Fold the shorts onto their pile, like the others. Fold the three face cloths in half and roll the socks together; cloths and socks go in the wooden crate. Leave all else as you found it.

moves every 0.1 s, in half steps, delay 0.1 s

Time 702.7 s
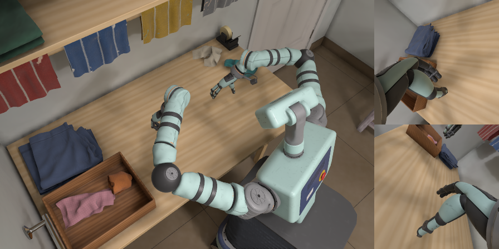C556 R548776478500600499404499472081t513490603i518589604m504590605e634748506 L483760423523597500597477503024t513479604i518443605m504442605e488720346

R491498491 B499488493
B499476485
B498462477
B497451471
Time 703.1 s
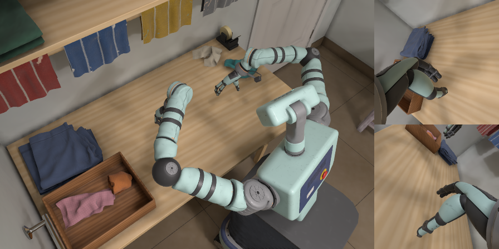C556 R554775484501600501403501476081t513490603i518589604m504590605e644748510 L488762431525597501597475499024t513479604i518443605m504442605e493720356

B497444466
B497442465
B496444466
B496449469
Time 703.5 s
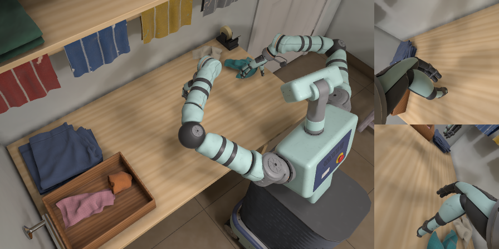C556 R586776509500600499401500486081t513490603i518589604m504590605e675748524 L515761464524597497597476489024t513479604i517443605m504442605e509720385

B497457473
B498469480
B499483489
hold
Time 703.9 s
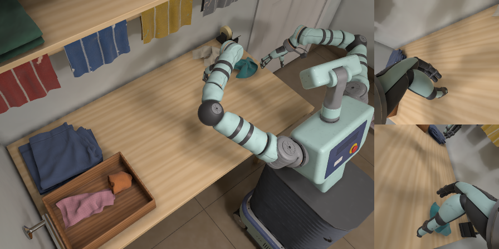C556 R610776524500600499400499493081t513490603i518589604m504590605e701748532 L535760484523597495596476482024t513479604i517443605m504442605e524720407

hold
hold
hold
hold
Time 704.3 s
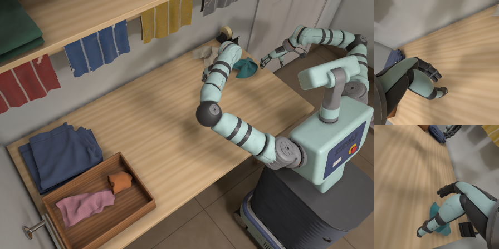C556 R608776523500600500400500493081t513490603i518589604m504590605e703748533 L533761483524597496595476482024t513479604i517443605m504442605e525720409

hold
hold
hold
hold
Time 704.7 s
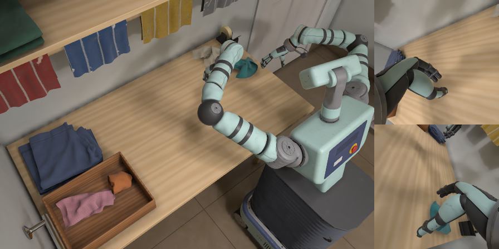C556 R609776523500600500400500493081t513490603i518589604m504590605e703748533 L535761484524597495595476482024t513479604i518443605m504442605e525720409

hold
R502502499 L502502499
R500520500e493526508 L500520500e503504505
R498538501499500498500e490548514 L498540501499500498500e501514506
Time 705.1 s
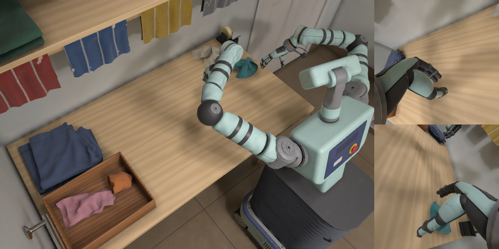C556 R609777523500600500400500493081t513490603i518589604m504590605e703748533 L534762484524597496595476482024t513479604i518443605m504442605e525721409

R496550502e490556516 L496550502e497528508
R498546501e494552514 L496546502500500500500e497528506
R503538496e496550513 L501538497e496530505
R503524494e496542513 L505522493e497528504
